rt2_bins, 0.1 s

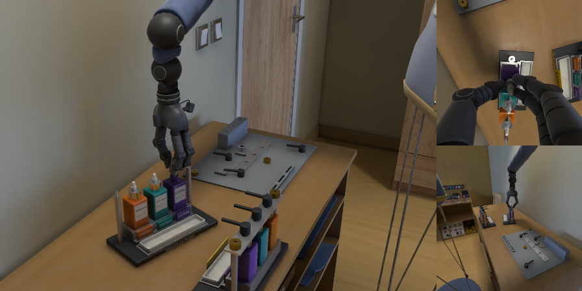R 762 -174 184, -3 3 -100, -65 76 4, 12, tips 0 -19 176, 15 15 178, -15 17 178. Base. Camera 705 1090 841, -5 -90 -43, -100 5 1

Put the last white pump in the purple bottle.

0 128 128 126 128 128 128 255 128 128 128 128 128 128 128 128 128 128 128 128
